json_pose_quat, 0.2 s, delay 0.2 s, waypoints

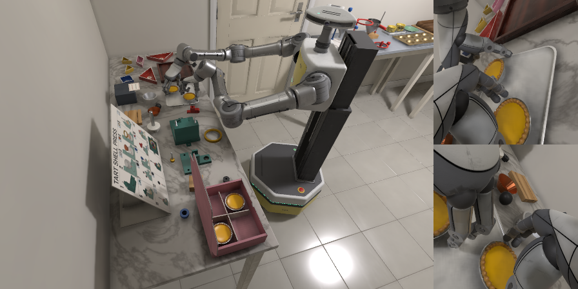R 837 -62 834, 15 -9 -98, 51 86 0, 94, tips 10 -4 134, 26 106 135, 7 106 135, -11 43 71. L 717 -3 834, 8 16 -98, -90 44 0, 94, tips 10 4 134, 25 -106 136, 7 -106 136, -11 -44 71. Base. Camera 446 1183 1680, 6 -69 -73, -99 -11 3
{"right": {"position": [0.837, -0.062, 0.834], "rotation": [0.084, 0.266, 0.960, -0.023], "gripper": 0.094, "thumb": [0.010, -0.004, 0.134], "index": [0.026, 0.106, 0.135], "middle": [0.007, 0.106, 0.135], "ring": [-0.011, 0.043, 0.071]}, "left": {"position": [0.717, -0.003, 0.834], "rotation": [0.075, -0.529, 0.844, 0.045], "gripper": 0.094, "thumb": [0.010, 0.004, 0.134], "index": [0.025, -0.106, 0.136], "middle": [0.007, -0.106, 0.136], "ring": [-0.011, -0.044, 0.071]}, "base": [0.000, 0.000, 0.000]}

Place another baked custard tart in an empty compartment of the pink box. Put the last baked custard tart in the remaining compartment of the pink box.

{"right": {"position": [0.836, -0.061, 0.829], "rotation": [0.085, 0.271, 0.959, -0.024], "index": [0.026, 0.104, 0.135], "middle": [0.007, 0.104, 0.135]}, "left": {"position": [0.717, -0.003, 0.829], "rotation": [0.075, -0.522, 0.848, 0.046], "thumb": [0.010, 0.002, 0.134], "middle": [0.007, -0.105, 0.135]}}
